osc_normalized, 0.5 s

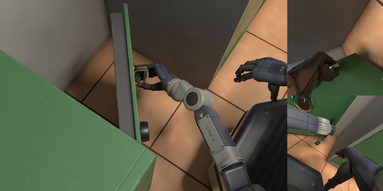R 272 -117 297, 0 0 -100, 100 0 0, 96, tips 15 -12 123, 21 106 124, 4 106 125, -13 107 122, -28 104 102. L 583 14 185, 71 48 -51, -50 86 11, 4, tips 15 -40 124, 22 -68 129, 4 -51 125, -12 -51 122, -28 -53 109. Camera 332 373 1187, 20 -30 -93, -83 -56 0

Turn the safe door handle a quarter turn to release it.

[0.000, 0.007, 0.000, 0.000, 0.000, 0.002, -1.00, 0.000, 0.000, 0.000, 0.000, 0.000, 0.000, 0.000, 0.000, 0.000, 0.000, 0.000, 0.000, 0.000, 0.000, 0.000, -0.135, 0.180, 0.103, 0.507, 0.147, -0.016, 0.99, 0.026, -0.187, -0.109, -0.011, 0.133, -0.059, 0.003, 0.055, -0.027, 0.000, 0.029, 0.000, 0.004, 0.019, -0.004]
